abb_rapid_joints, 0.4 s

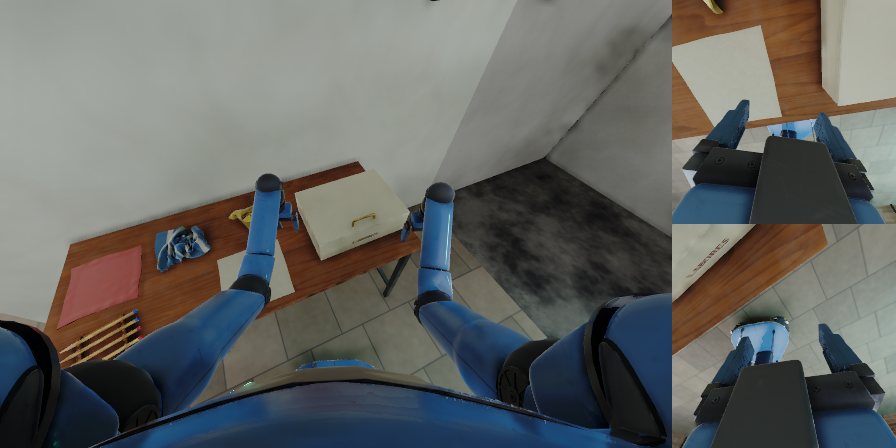R joints 13 23 92 0 -115 -13, 546 -324 252, 0 0 -100, 0 -100 0, 94. L joints -4 31 77 0 -108 4, 612 179 246, 0 0 -100, 0 -100 0, 94. Torso joints 830. Base. Camera 103 -3 947, 60 -2 -80, -4 -100 0
T_ROB_R: MoveAbsJ [13.0,23.0,92.1,0.0,-115.0,-13.0], vmax, fine, tool0;
T_ROB_R: g_MoveTo 94.0;
T_ROB_L: MoveAbsJ [-3.9,31.4,77.1,0.0,-108.5,3.9], vmax, fine, tool0;
T_ROB_L: g_MoveTo 94.0;
Set_torso [830.1];
Set_base [0.0,0.0,0.0];

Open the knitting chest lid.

T_ROB_R: MoveAbsJ [13.0,23.1,91.7,0.0,-114.9,-13.0], vmax, fine, tool0;
T_ROB_L: MoveAbsJ [-3.9,31.6,76.6,0.0,-108.3,3.9], vmax, fine, tool0;
Set_base [41.1,7.5,4.3];
